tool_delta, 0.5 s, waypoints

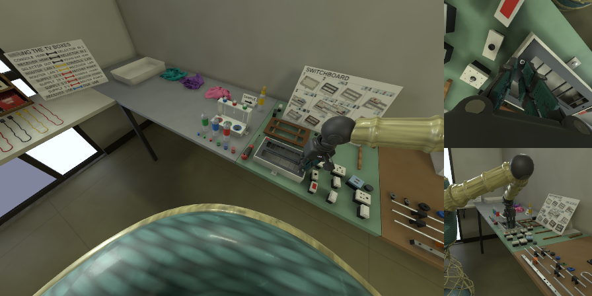R 357 542 353, 2 99 12, -98 0 19, 15. Base. Camera 601, 0 77 63, 100 0 0

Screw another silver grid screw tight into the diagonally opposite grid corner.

R508515499486500393499
